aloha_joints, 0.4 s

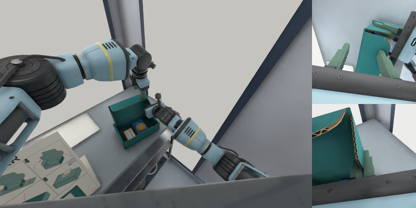R joints 43 11 -46 88 7 -40 26, 605 7 135, 82 45 -35, 49 -87 0, 3. L joints 108 4 -103 60 90 -83 -6, 588 42 248, 25 12 -96, -84 -46 -28, 61. Torso joints 518. Base. Head -5 42. Camera 94 -7 599, 74 -6 -67, -9 -100 0
[1.890, 0.078, -1.796, 1.055, 1.563, -1.443, -0.097, 0.56, 0.746, 0.191, -0.796, 1.534, 0.129, -0.694, 0.457, 0.02, 0.518, 0.000, 0.000, 0.000, -0.085, 0.734]

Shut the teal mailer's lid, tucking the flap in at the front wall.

[1.838, 0.070, -1.809, 1.051, 1.537, -1.417, -0.084, 0.56, 0.759, 0.188, -0.799, 1.526, 0.142, -0.712, 0.453, 0.03, 0.517, 0.000, 0.000, 0.000, -0.085, 0.734]
